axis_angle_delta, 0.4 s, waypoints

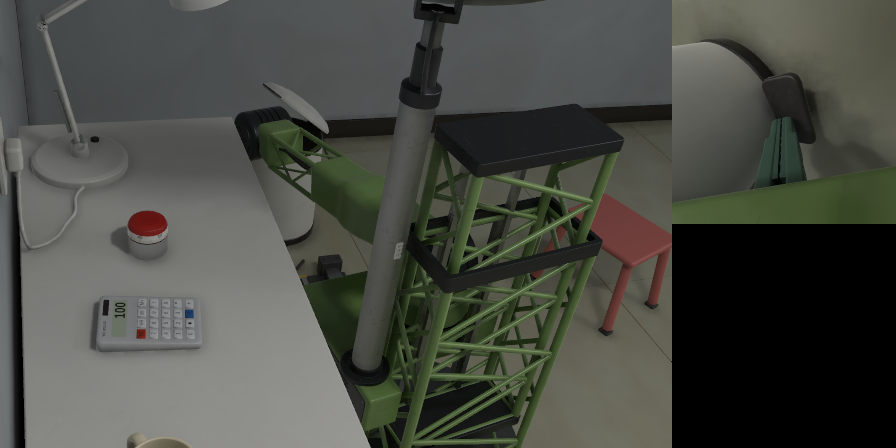R 1087 -45 51, 15 -52 -84, -9 84 -53, 0. Base. Camera -909 823 1650, 69 -43 -58, -44 -89 12

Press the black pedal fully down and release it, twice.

position: 0.0 0.0 0.3; rotation: 0.01 0.72 -0.69 0.1; gripper: 0.0
